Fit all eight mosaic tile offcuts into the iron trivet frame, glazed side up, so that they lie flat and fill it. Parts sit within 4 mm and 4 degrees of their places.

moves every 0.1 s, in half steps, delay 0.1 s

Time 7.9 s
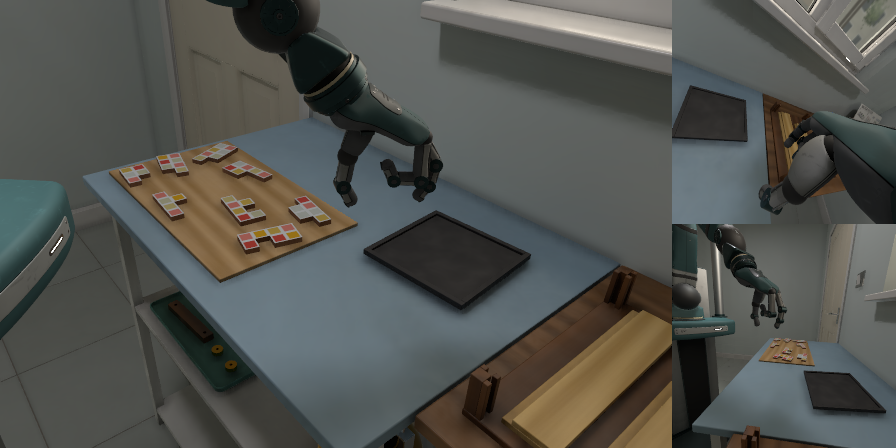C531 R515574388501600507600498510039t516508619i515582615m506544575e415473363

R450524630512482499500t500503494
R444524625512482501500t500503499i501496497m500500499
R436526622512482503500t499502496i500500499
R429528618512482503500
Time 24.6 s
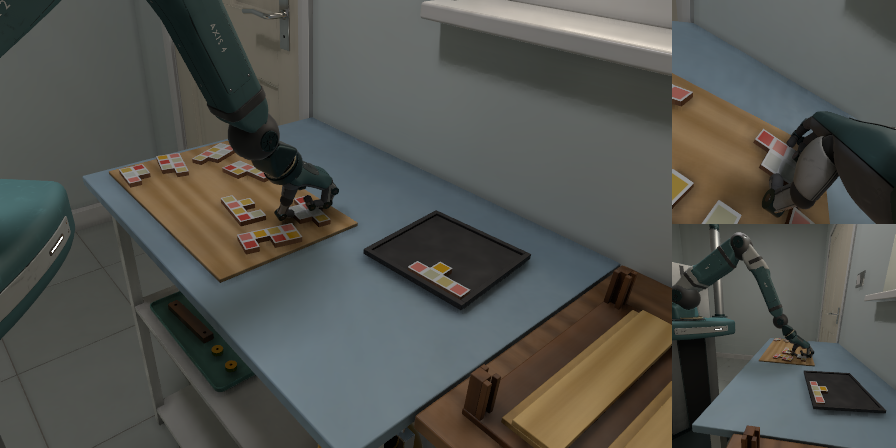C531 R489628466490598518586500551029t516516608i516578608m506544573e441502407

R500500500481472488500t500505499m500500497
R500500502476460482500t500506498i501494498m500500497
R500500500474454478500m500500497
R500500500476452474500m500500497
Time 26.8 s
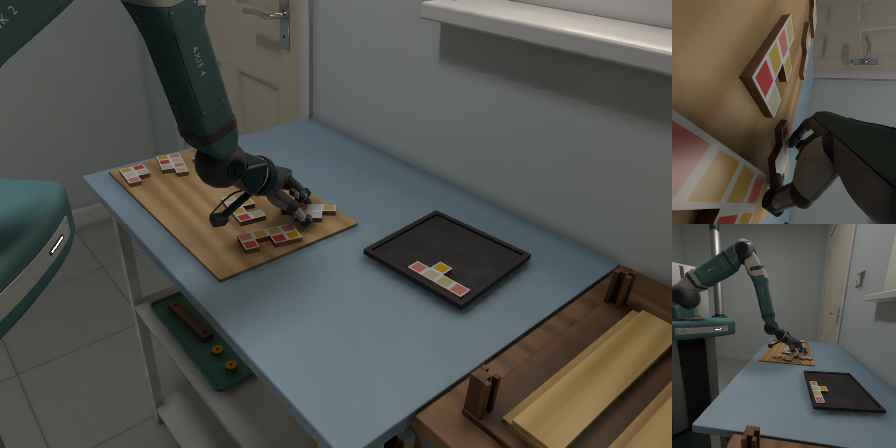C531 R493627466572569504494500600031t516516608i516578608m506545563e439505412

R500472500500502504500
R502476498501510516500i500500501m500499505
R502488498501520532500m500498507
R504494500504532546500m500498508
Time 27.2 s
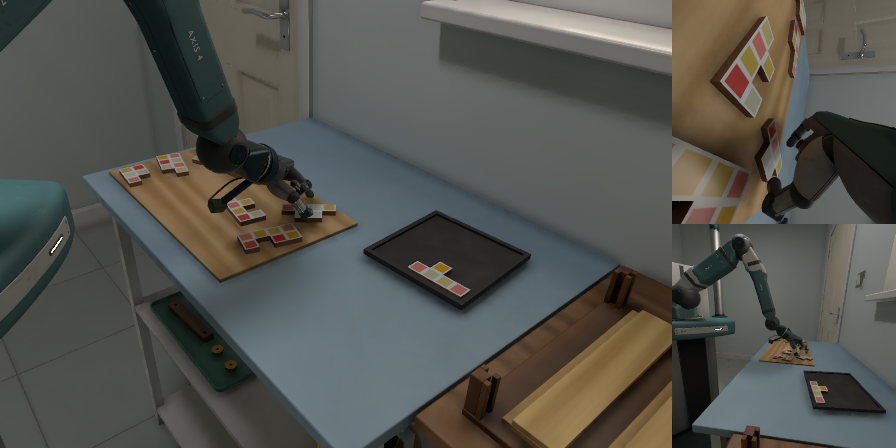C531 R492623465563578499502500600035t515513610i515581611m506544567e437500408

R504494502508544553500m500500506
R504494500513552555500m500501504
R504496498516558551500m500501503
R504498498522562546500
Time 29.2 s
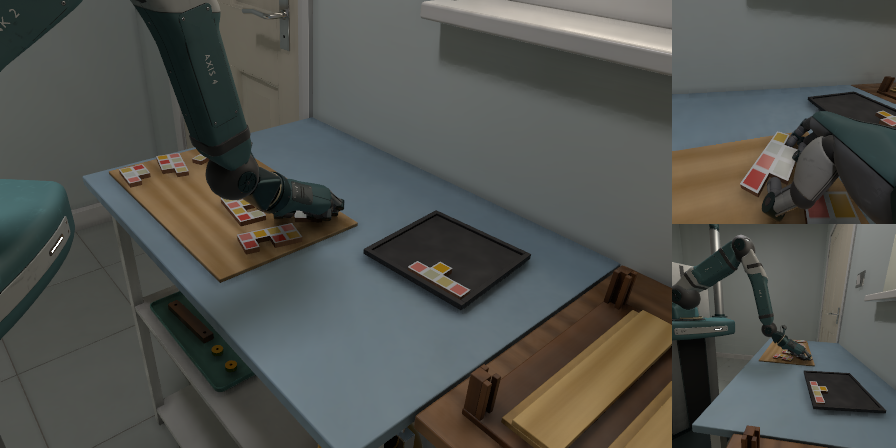C531 R491628465495579561600500508034t515513610i515580611m506544574e444505407

hold
Rt501505497i501495497
R500498500
Ri501496497
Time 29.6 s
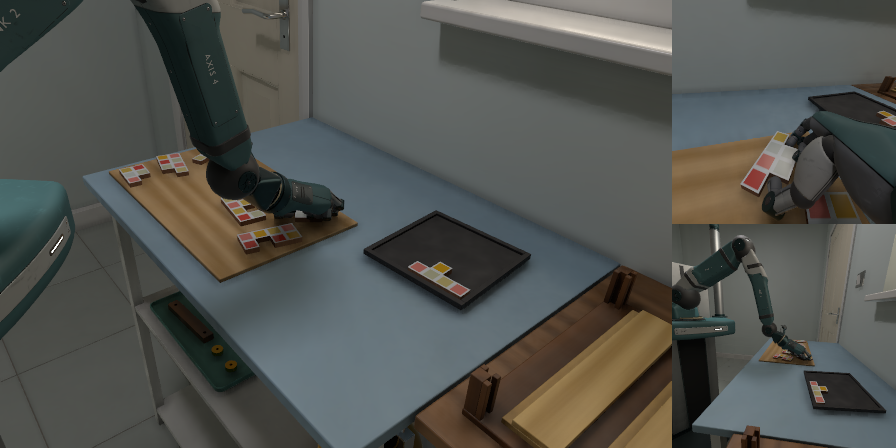C531 R491627465495579561600500508031t516515608i516578609m506544574e444505407

Rt500499500i500501500
Rt500501500i500499500m500500499
R500500500498498500500t500504500i500497500m500500497
R500500500486490499500t500506500i500495500
R502500502474480496500t500506498i501494497m500500497
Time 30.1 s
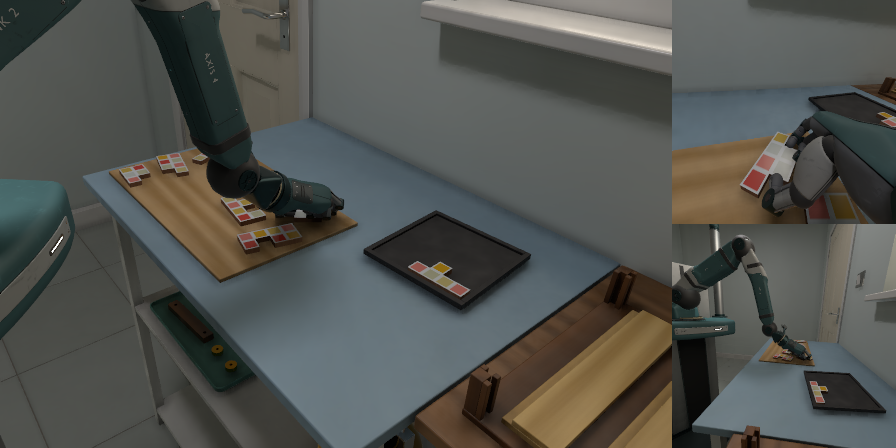C531 R491627465493582557599500511028t516517608i516576608m506544572e443504407

R504500502465472493500t500507497i501493497m500500497
R504500502461466491500t500507498m500500497
R504498502461462489500m500500497
R504500504463458487500m500500497
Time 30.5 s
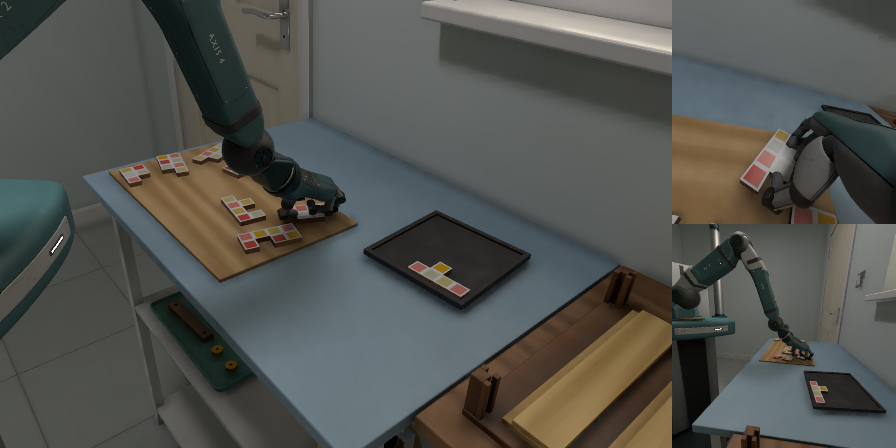C531 R491628464489595530593499536027t517518607i516576607m506544568e442501405

R504500504467456485500m500500497
R504500504470456482500
R504500504472456480500t499507498i501493499m500500497
R504500506474454478500
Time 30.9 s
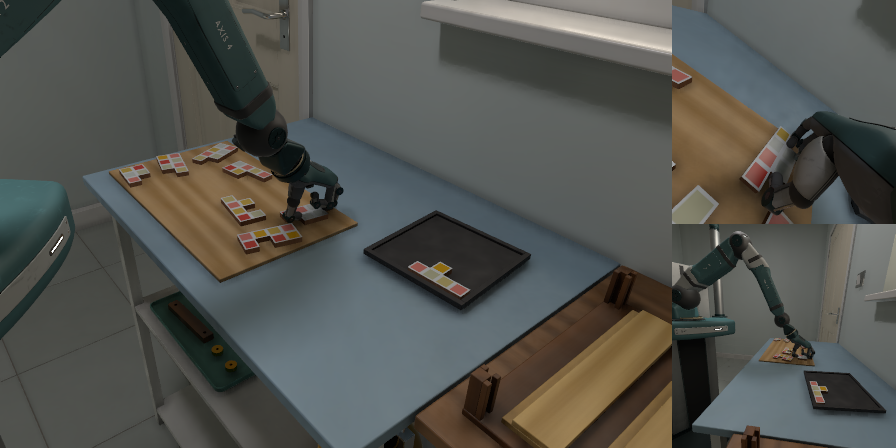C531 R493628464497600505576500565027t517518607i516576607m506544565e441501406

R504500506476454476500
R502502506480456476500m500501499
R500502504484462477500
R500502504486468479500
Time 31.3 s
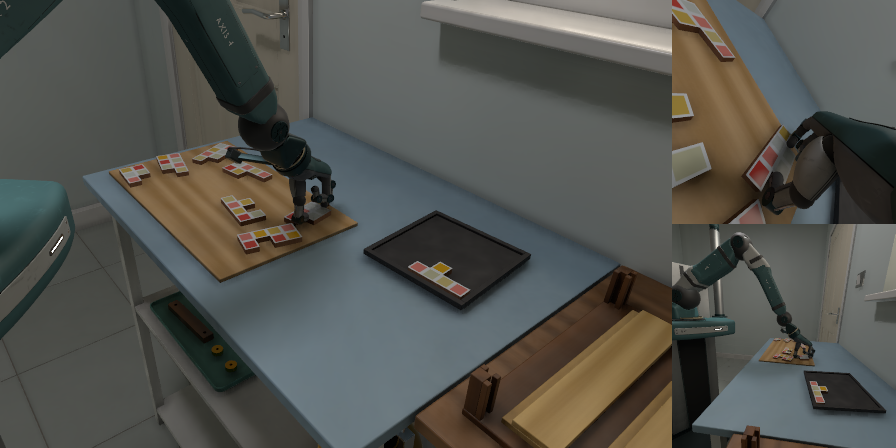C531 R494627464516598491551499586027t517518607i516577608m506545563e441502407

R500502502491480489500
R500502500498494496500
hold
hold
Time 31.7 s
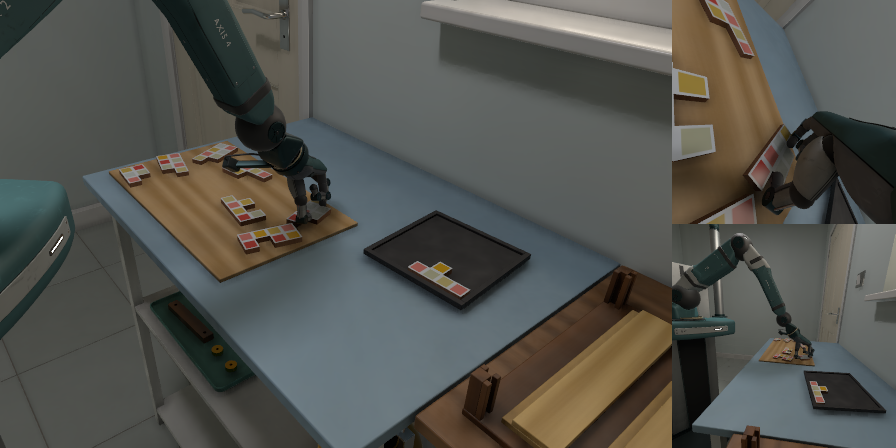C531 R495627465522597490543500590028t517518607i516577608m506545563e440502407

R504504498502506504500t500505499i501495499
R506506496503512508500t500502500i500498500
R506506496t500499500i500501500
Rt500497501i499503502
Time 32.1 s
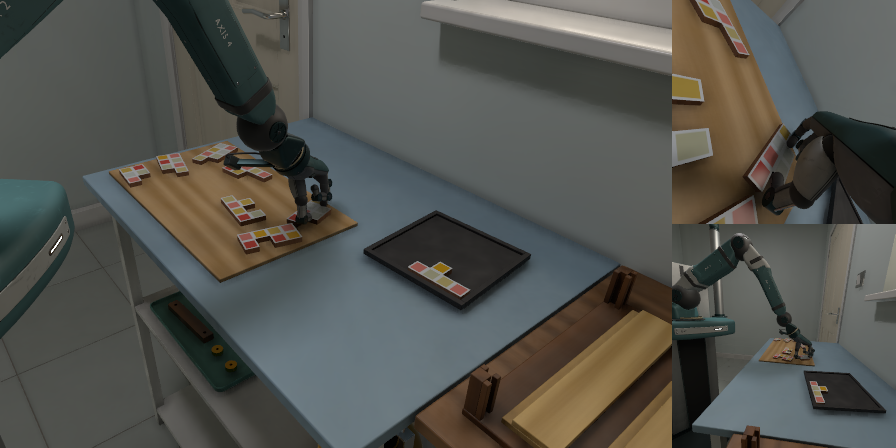C531 R495628464519598490547500588028t516518607i516577607m506545563e441502407

R502504498500502502500
hold
R502500500t500504499m500499511
R502500500502502500500t500504499
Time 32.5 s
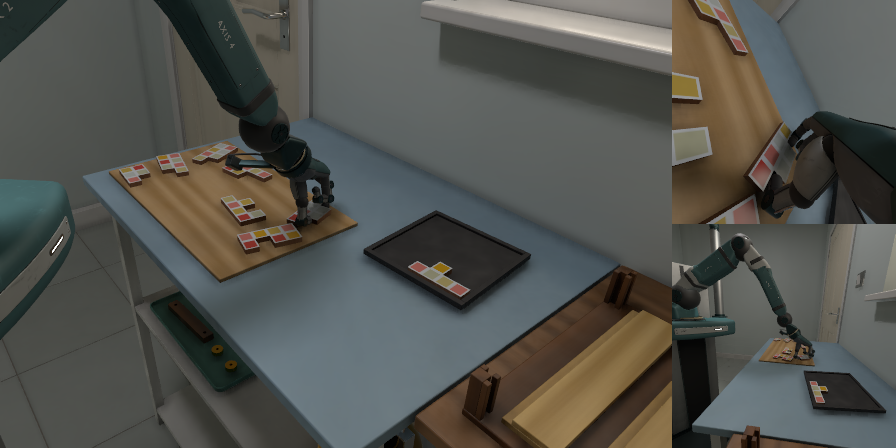C531 R495628464518598490548500588031t516516608i515580609m507544565e441503407

R502502498
R502502498t500502499i500498499
Rt500506499i501493499m500500499
R500496500t501509498i502489498m500500497
R502486500t501510498i502488498
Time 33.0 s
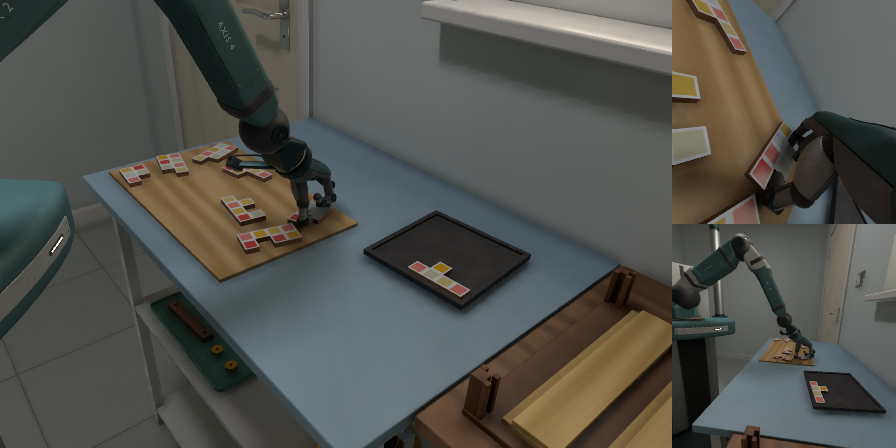C531 R496628464518598490549500587028t516519607i516579609m506544574e441503407

R514470495500502500500m500500497
R531458489500506500500i501490497m500500497
R559458483500512502500m500500497
R584466475500516502500m500500497
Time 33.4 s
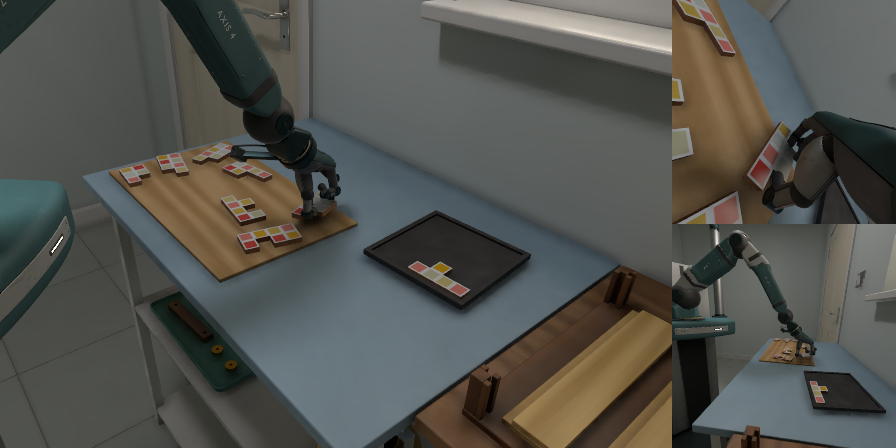C531 R501622463518598490551500586027t517519607i516578609m506544569e442500403

R596478472500518500500
R602488470500518500500t500510497m500500497
R602496468500516500500
R602502468500516500500
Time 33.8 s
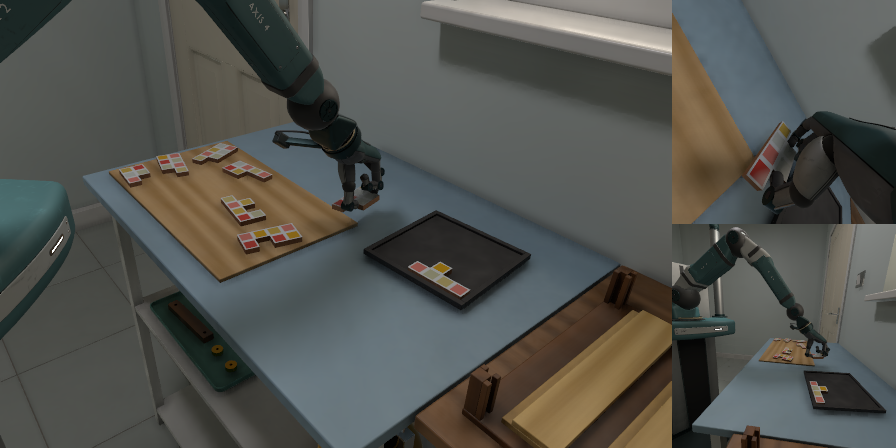C531 R521618457515598488562500578027t517519607i516578609m507544566e450505400

R600510468502516500500m500501498
R596516468502514500500
R574524476500510498500
R547526484502506498500
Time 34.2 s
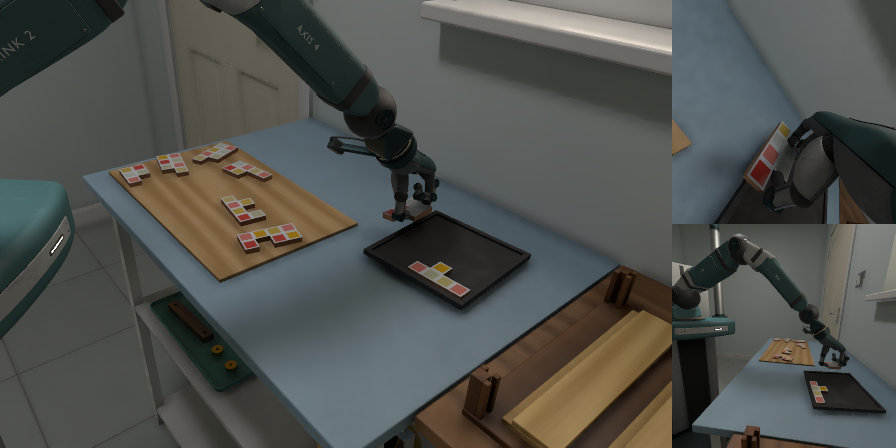C531 R542620451512598487571501571027t516519607i516578609m507545564e459515398

R521518492
hold
R502500498500500500500
hold
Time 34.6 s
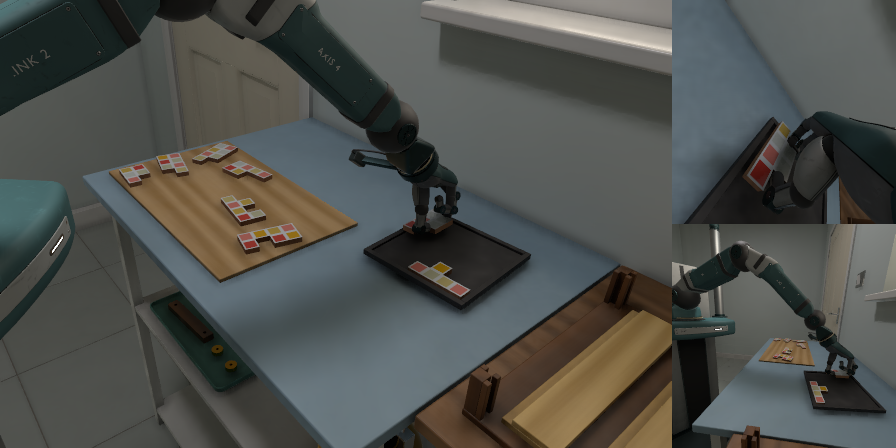C531 R547624450513598487572500569027t516519607i516578609m507545563e461518398

hold
R498500500500498498500
R496502500
R496504500498498498500
